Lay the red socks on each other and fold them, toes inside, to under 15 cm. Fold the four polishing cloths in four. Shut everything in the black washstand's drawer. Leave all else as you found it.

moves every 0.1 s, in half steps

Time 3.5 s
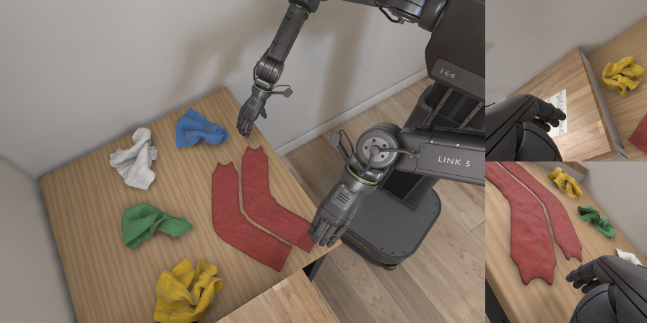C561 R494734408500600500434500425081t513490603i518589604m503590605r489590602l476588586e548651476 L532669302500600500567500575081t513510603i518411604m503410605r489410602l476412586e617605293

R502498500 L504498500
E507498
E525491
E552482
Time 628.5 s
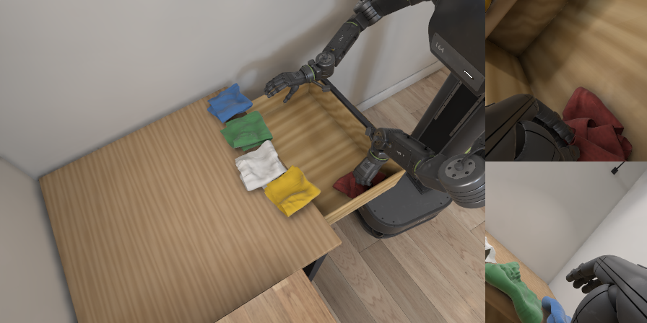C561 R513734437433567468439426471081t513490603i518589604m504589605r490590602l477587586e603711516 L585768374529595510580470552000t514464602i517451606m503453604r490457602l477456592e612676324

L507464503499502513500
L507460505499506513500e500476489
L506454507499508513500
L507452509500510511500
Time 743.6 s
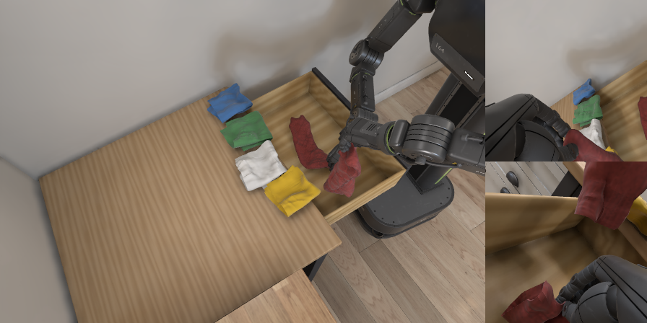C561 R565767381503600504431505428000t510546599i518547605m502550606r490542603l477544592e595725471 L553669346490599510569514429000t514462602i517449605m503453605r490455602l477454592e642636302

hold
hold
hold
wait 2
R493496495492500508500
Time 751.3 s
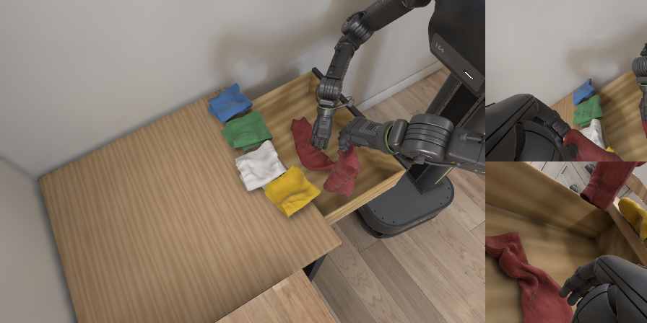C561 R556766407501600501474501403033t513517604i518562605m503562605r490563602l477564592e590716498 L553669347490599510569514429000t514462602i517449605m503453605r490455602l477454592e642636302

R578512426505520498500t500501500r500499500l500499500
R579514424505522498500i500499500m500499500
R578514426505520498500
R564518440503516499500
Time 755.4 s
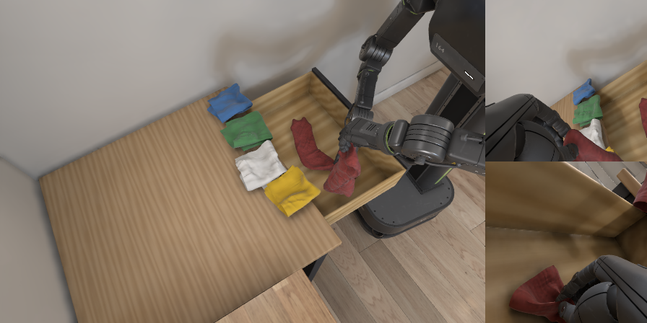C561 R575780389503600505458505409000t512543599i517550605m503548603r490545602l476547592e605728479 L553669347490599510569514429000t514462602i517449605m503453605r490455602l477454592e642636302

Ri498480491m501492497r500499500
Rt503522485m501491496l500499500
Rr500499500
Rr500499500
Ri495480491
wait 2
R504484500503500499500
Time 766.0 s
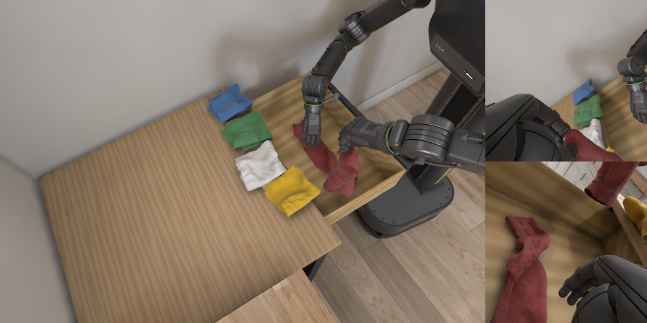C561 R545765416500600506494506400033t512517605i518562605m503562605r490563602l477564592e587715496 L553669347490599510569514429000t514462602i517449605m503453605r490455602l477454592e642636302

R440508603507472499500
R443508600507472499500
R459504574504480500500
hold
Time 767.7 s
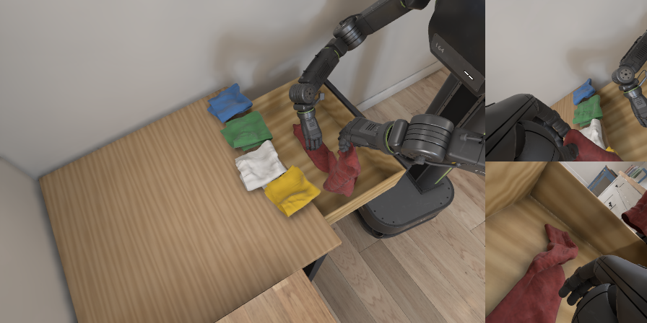C561 R547771412500600501538501407033t512517605i518562605m503562605r490563602l477564592e581714488 L553669347490599510569514429000t514462602i517449605m503453605r490455602l477454592e642636302

R527546455496478498500
R524548462498482499500
R517542475498486499500
R510532487
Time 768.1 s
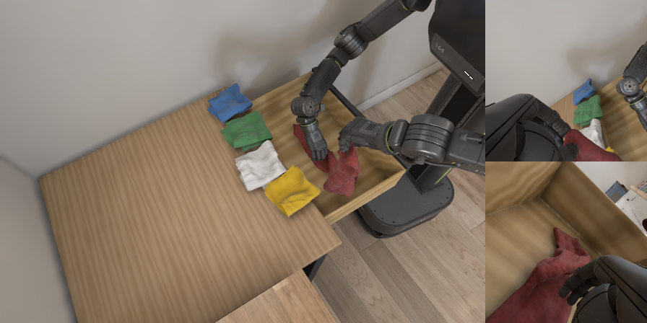C561 R550779405501600499548499412033t512517605i518562605m503562605r490563602l477564592e581716480 L553669347490599510569514429000t514462602i517449605m503453605r490455602l477454592e642636302

R504526495
R500522500499500502500
R491514505499506502500
R482508512499510502500
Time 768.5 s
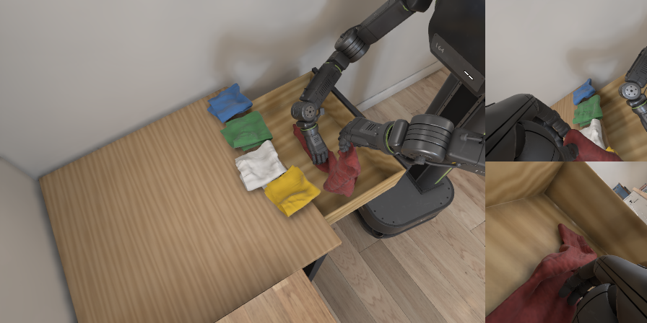C561 R550783404501600499548499412033t512517605i518562605m503562605r490563602l477564592e582717477 L553669347490599510569514429000t514462602i517449605m503453605r490455602l477454592e642636302

R475502513500514500500
R470500516500516500500
R470500516500516500500
R470498516500518500500
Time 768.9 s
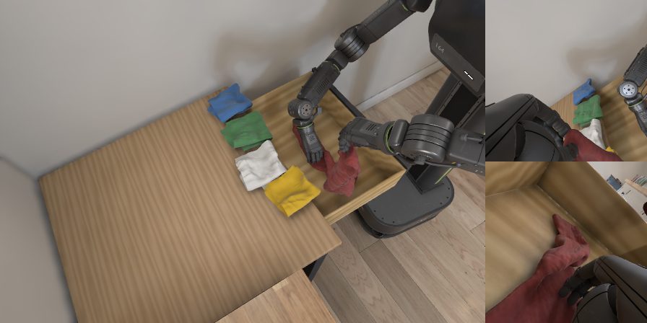C561 R546783406501600499541499409033t512517605i518563605m503562605r490563602l477564592e581716478 L553669347490599510569514429000t514462602i517449605m503453605r490455602l477454592e642636302

R470498516500518500500t500499500
R468498515500520500500
R469500513500520500500
R469500511500520500500
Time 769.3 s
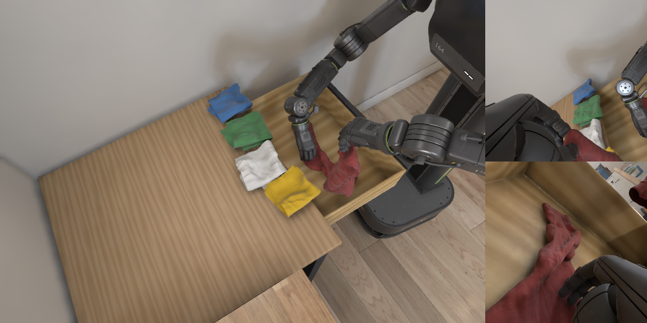C561 R541783409501600499532499405034t512516605i518563605m503562605r490563602l477564592e581716479 L553669347490599510569514429000t514462602i517449605m503453605r490455602l477454592e642636302

R469498511499522502500
R469498511499522502500
R471500512500520500500
R472500510500518500500
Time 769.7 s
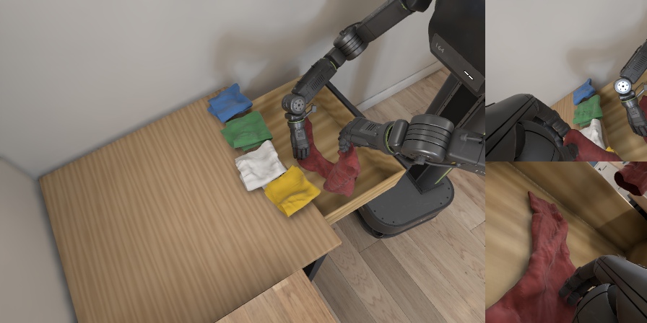C561 R536783410501600499520499402034t512516605i518563605m503562605r490563602l477564592e581716479 L553669347490599510569514429000t514462602i517449605m503453605r490455602l477454592e642636302

R475498509500518500500
R475498507502518501500
R475498507502518501500
R477498508499516502500
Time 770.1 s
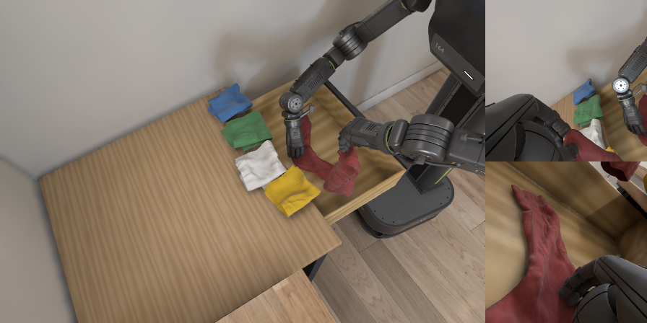C561 R531783411501600499511499401034t512516605i518563605m503562605r490563602l477564592e580715479 L553669347490599510569514429000t514462602i517449605m503453605r490455602l477454592e642636302

R484500506
R491500505499506502500
hold
hold
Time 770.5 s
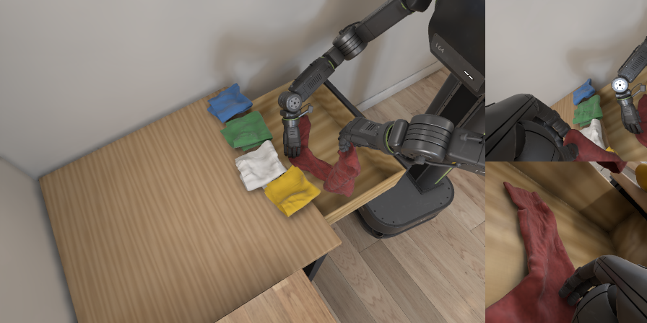C561 R529783412500600499506499400034t512516605i518562605m503562605r490563602l477564592e580715479 L553669347490599510569514429000t514462602i517449605m503453605r490455602l477454592e642636302

hold
R501484503 L506502511
R502472505 L513504521500498500500
R502460505 L516508528500496500500
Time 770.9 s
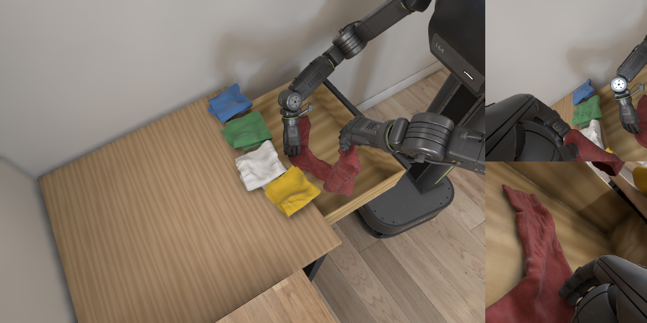C561 R529782412500600499506499400034t512516605i518562605m503562605r490563602l477564592e580715480 L553670348490599510570514430000t514462602i517449605m503453605r490455602l477454592e642636302

R502458510 L519510532500494500500
R505460524503504499500 L520514536500492500500
R508466542503508499500 L521522539500492500500
R509472556504512500500 L521526543500492500500
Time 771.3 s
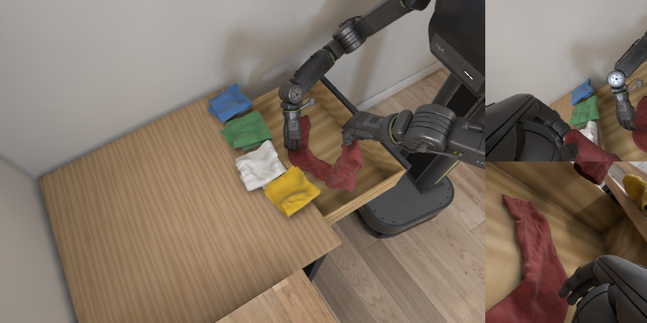C561 R530775416500600500503500400034t512516605i518562605m503562605r490563602l477564592e580714486 L556673354490599510573514433000t514462602i517449605m503453605r490455602l477454592e643636302

R512474561504514500500 L522528546500492500500
R511476563504514500500 L524530547500494500500
R511476563504514500500 L525530545500494500500
R510476565507514499500 L525530545500494500500e496488505
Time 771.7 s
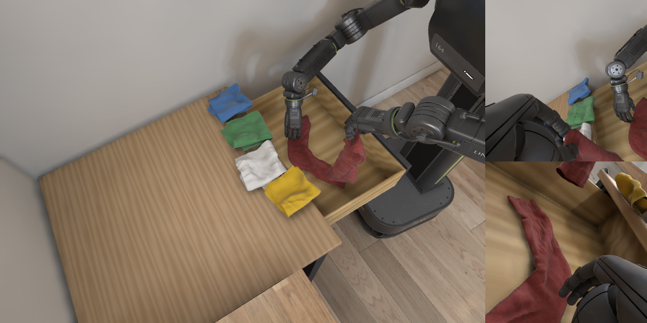C561 R531771426500600503495503400034t512516605i518562605m503562605r490563602l477564592e583712496 L559678361490599509575514436000t514462602i517449605m503452605r490455602l477454592e644635302

R510476565507514499500 L523530544500492500500
R513484564507514499500 L523530540502492501500
R513492564507516499500 L522532535502492501500
R513498562507516499500 L521534533
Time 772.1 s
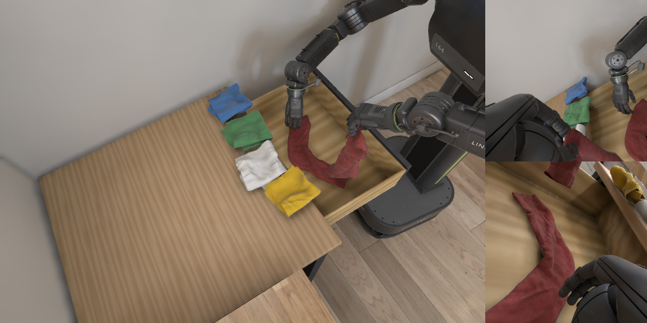C561 R533769436501600507487507401034t512516605i518562605m503562605r490563602l477564592e586710505 L563683367489599509578514439000t514462602i517449605m503452605r490455602l477454592e643633302

R513502562507516499500 L522534531500494500500
R513502562507516499500 L520534530499494502500
R513504562507516499500 L520534530500494500500
R513504562507516499500 L520534530500494500500
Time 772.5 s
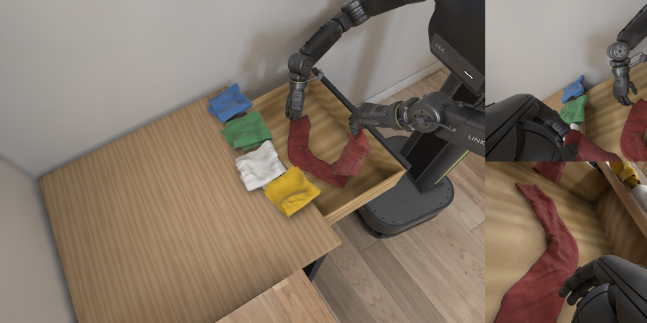C561 R535769446502599510478510403034t512516605i518562605m503562605r490563602l477564592e590707512 L565688371489599509580514442000t514462602i517449605m503452605r490455602l477454592e642633303

R513502557507514499500 L521532528500494500500e484500506
R508500542507510499500 L515524521
R505500524
hold
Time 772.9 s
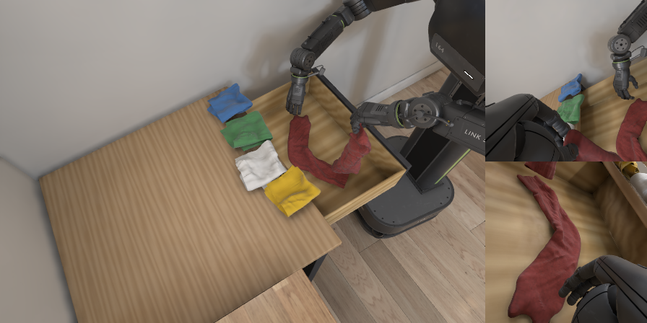C561 R536770453504599513473514405034t512516605i518562605m503562605r490563602l477564592e592705517 L567692375488599508581514443000t514462602i517449605m503452605r490455602l477454592e640633304

hold
hold
R502498501
hold
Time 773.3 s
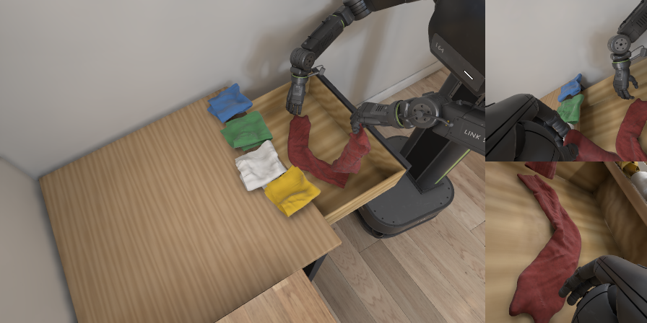C561 R536770453504599513473514405034t512516605i518562605m503562605r490563602l477564592e592704517 L567692375488599508581514443000t514462602i517449605m503452605r490455602l477454592e640633304

hold
L503498497
R503498499 L503500497
hold
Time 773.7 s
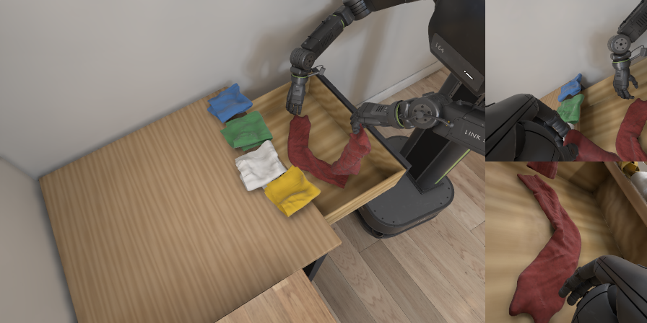C561 R536770453504599513473514405034t512516605i518562605m503562605r490563602l477564592e592704517 L567692374488599508581514443000t514462602i517449605m503452605r490455602l477454592e640633304

hold
hold
hold
Le499526493
